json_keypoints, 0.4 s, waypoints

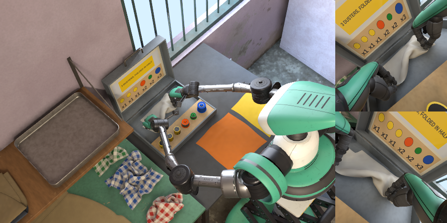R 713 13 21, 2 5 -100, 99 15 3, 0, tips 12 42 124, 24 47 125, 2 53 123, -9 40 60, -21 39 54. L 681 187 31, 0 -6 -100, -99 14 -1, 0, tips 16 -34 123, 23 -45 124, 6 -42 123, -10 -43 56, -22 -42 51. Base. Camera -218 755 1751, 45 -33 -83, -70 -71 -10
{"right": {"points": [710.6, 6.9, 140.8, 703.1, 11.3, 20.7, 722.8, 14.3, 21.2], "thumb": [12.4, 42.5, 124.1], "index": [23.6, 47.4, 124.8], "middle": [2.5, 53.1, 123.4], "ring": [-9.4, 39.7, 60.4], "little": [-21.0, 39.3, 54.4]}, "left": {"points": [680.5, 193.9, 150.3, 670.9, 188.3, 30.4, 690.8, 185.6, 30.6], "thumb": [15.9, -33.6, 123.3], "index": [22.5, -45.4, 124.0], "middle": [5.8, -42.0, 123.0], "ring": [-10.0, -42.8, 55.7], "little": [-21.8, -41.9, 50.9]}, "base": [0.0, 0.0, 0.000]}

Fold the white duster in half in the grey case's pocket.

{"right": {"points": [710.1, 5.2, 141.3, 702.5, 9.3, 21.2, 722.3, 12.3, 21.7], "thumb": [20.8, 79.6, 102.3], "index": [17.5, 30.1, 115.7], "middle": [5.3, 38.5, 115.6], "ring": [-10.4, 40.8, 57.1], "little": [-21.0, 40.4, 52.0]}, "left": {"points": [681.0, 193.9, 149.9, 671.3, 188.3, 30.0, 691.1, 185.6, 30.2], "thumb": [17.7, -59.1, 112.5], "index": [18.7, -33.7, 117.8], "middle": [4.3, -34.2, 118.1], "ring": [-10.3, -42.6, 55.7], "little": [-21.4, -41.7, 51.4]}}
